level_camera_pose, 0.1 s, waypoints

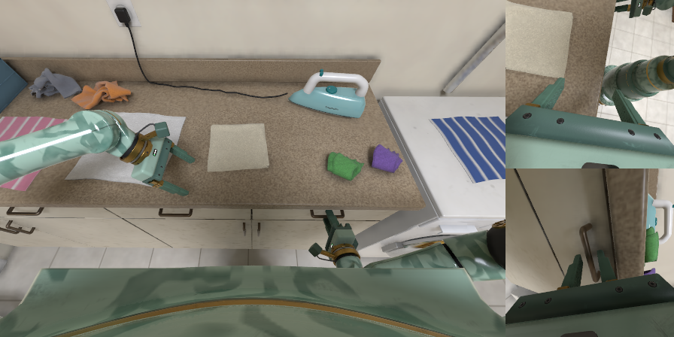R 246 639 211, -1 42 91, 0 -91 42, 28. L -177 463 268, 57 82 0, -1 1 -100, 89. Base. Head 0 58. Camera 1460, 0 85 53, 100 0 0
R561660303499542591500409542028 L456616317557582500499501400089 B500500500 E500500

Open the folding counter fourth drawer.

R561660304500543590500410543028 L456616317556583500499501400089 B500501500 E498500
